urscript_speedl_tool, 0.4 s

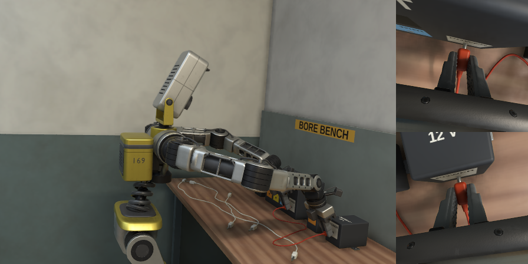R 504 509 1295, 43 89 14, 31 0 -95, 15. L 415 506 1561, 40 91 13, 31 0 -95, 15. Base. Camera 560, 1 13 99, 100 -6 0

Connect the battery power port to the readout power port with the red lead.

speedl(in_tool([0.031, 0.000, 0.018, 0.00, 0.03, 0.00]), a=5) # right
rq_move(255) # right
speedl(in_tool([0.030, -0.002, 0.016, 0.00, 0.06, 0.00]), a=5) # left
rq_move(255) # left
set_base([-0.001, 0.000, -0.001])
